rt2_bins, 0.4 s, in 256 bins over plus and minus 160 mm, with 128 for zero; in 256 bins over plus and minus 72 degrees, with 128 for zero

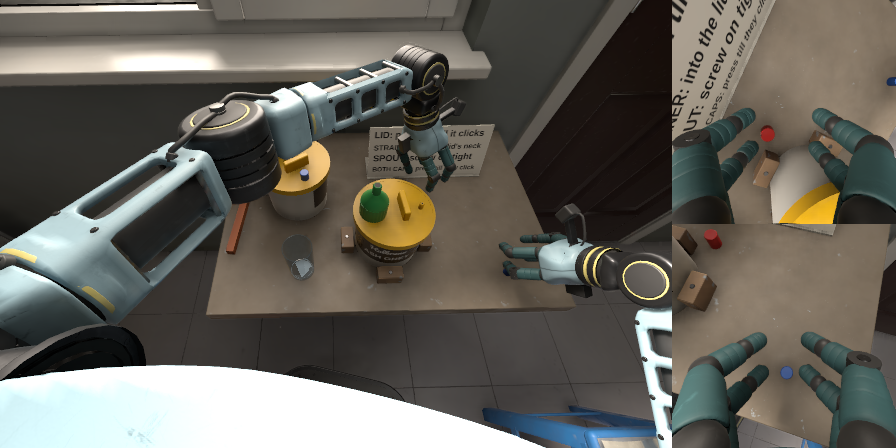R 440 -271 68, 50 31 -81, 51 -86 -1, 31, tips 19 -23 131, 19 24 131, -19 23 131, -19 -24 131. L 572 -81 102, 0 -30 -96, -75 -63 20, 52, tips 19 34 131, 19 -34 131, -19 -34 131, -19 34 131. Base. Camera 120 12 580, 51 11 -85, 21 -98 0

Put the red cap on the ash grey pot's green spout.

0 128 128 123 127 129 128 184 128 128 128 128 128 128 128 128 128 128 128 128 128 136 103 128 128 129 137 128 128 128 128 128 128 128 128 128 128 128 128 128 128 128
